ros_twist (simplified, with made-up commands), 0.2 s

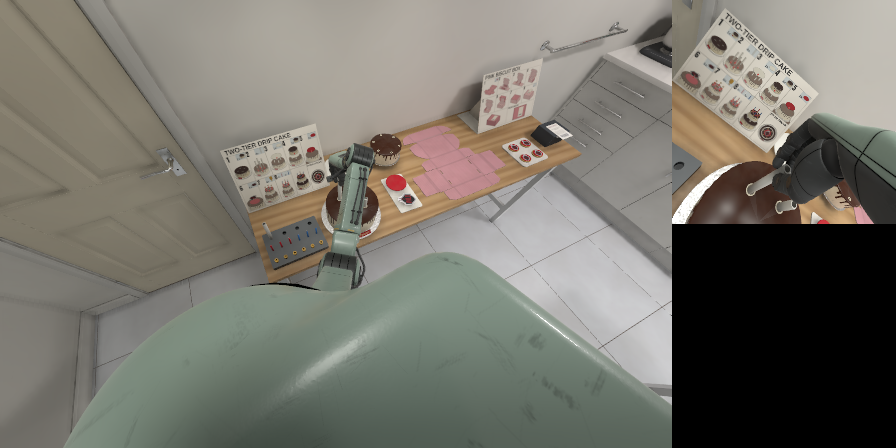R 526 -493 1004, -2 -5 -100, 94 -34 0, 7, tips 19 42 148, 31 67 150, 8 70 150, -14 50 73. Base. Head -44 60. Camera 78 -47 1751, 36 -34 -87, -69 -72 0

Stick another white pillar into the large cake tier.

twist: {linear: {x: 0.000, y: -0.001, z: -0.023}, angular: {x: 0.00, y: 0.00, z: 0.00}}
gripper: {position: 0.000}
thumb: {thumb_x: 0.000, thumb_y: 0.000, thumb_z: 0.000}
index: {index_x: 0.000, index_y: 0.000, index_z: 0.000}
middle: {middle_x: 0.000, middle_y: 0.000, middle_z: 0.000}
ring: {ring_x: 0.000, ring_y: 0.000, ring_z: 0.000}
cmd_vel: {linear: {x: 0.000, y: 0.000}, angular: {z: 0.00}}
head: {pan: 0.00, tilt: 0.00}
